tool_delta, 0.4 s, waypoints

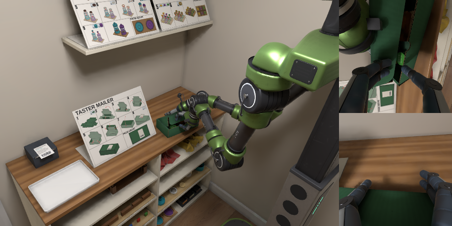R 87 912 1380, -47 66 59, 74 -7 67, 104, tips 0 -61 145, 12 60 147, -12 60 147. L 117 889 1224, -48 66 58, 42 75 -52, 22, tips 0 21 145, 12 -17 146, -12 -19 146. Base. Camera 1845, 4 56 83, 100 -6 0

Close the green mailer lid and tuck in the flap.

R498500497497525500501t500501500i500500500m500500500 L497524516500504503505t500500500i500492502m500498500 B500500500
